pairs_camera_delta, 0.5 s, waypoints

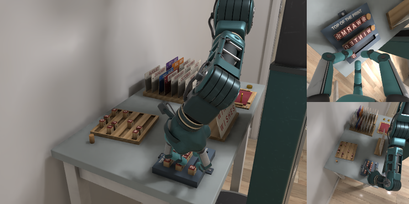R 99 140 667, 23 65 72, 97 -20 -13, 26, tips 0 -25 153, 15 9 151, -18 10 152. Base. Camera 472, -1 -90 -43

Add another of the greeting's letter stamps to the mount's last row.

position x=-74 y=-41 z=+67 rotation rx=-11.5 ry=+14.0 rz=+8.6 grip=-4 thumb thumb_x=+0 thumb_y=+4 thumb_z=+0 index index_x=+3 index_y=+2 index_z=+2 middle middle_x=+0 middle_y=+0 middle_z=+1 | base forward=+0 left=+0 turn_left=+0.0
